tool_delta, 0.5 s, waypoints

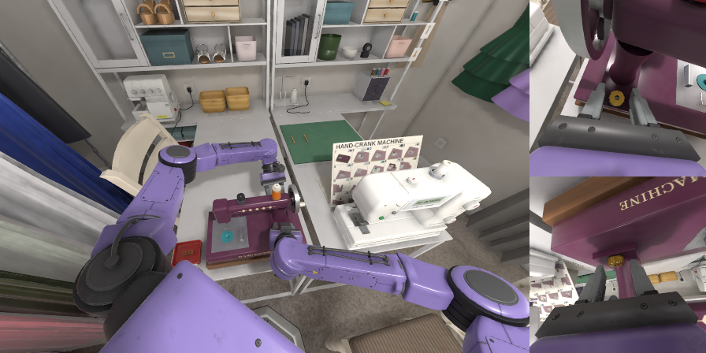R 66 592 294, 4 69 72, -100 1 5, 45. L 49 595 410, 18 71 -68, -96 -1 -27, 44. Base. Camera 720, 0 74 68, 100 0 0

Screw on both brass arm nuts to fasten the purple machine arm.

R503498505433499438492 L498501502566501435493 B500500500
